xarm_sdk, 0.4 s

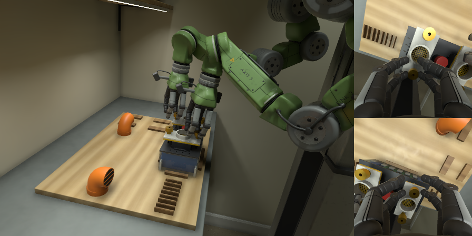R 418 -51 159, 9 3 -100, 39 -92 0, 33, tips 18 -24 147, 18 25 147, -18 25 146, -18 -25 147. L 323 69 159, 14 5 -99, 32 -95 0, 15, tips 19 16 147, 18 -16 146, -18 -17 147, -18 18 147. Base. Camera 277 735 473, 14 -91 -39, -98 -19 10
right.set_servo_cartesian([418.0, -51.4, 158.9, 179.9, -5.3, 22.7])
right.set_gripper_position(223)
right.move_thumb(18.4, -24.3, 146.7)
right.move_index(18.4, 24.7, 146.8)
right.move_middle(-18.4, 24.7, 146.4)
right.move_ring(-18.4, -24.6, 147.0)
left.set_servo_cartesian([322.6, 68.5, 158.9, -179.8, -8.7, 18.6])
left.set_gripper_position(104)
left.move_thumb(18.6, 15.7, 146.6)
left.move_index(18.4, -15.7, 146.4)
left.move_middle(-18.4, -16.8, 147.0)
left.move_ring(-18.4, 18.2, 147.4)
base.move(0.0, 0.0, 0.0)

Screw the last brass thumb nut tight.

right.set_servo_cartesian([418.5, -51.1, 158.6, 179.9, -5.2, 22.5])
right.move_thumb(18.4, -24.6, 146.7)
right.move_index(18.4, 24.8, 146.8)
right.move_middle(-18.4, 24.3, 146.5)
right.move_ring(-18.4, -24.0, 146.5)
left.set_servo_cartesian([324.3, 69.1, 158.6, -180.0, -8.7, 18.9])
left.set_gripper_position(222)
left.move_thumb(18.6, 24.7, 146.6)
left.move_index(18.4, -24.7, 146.4)
left.move_middle(-18.4, -16.8, 143.2)
left.move_ring(-18.4, 16.9, 143.2)
base.move(0.1, 0.0, 0.0)
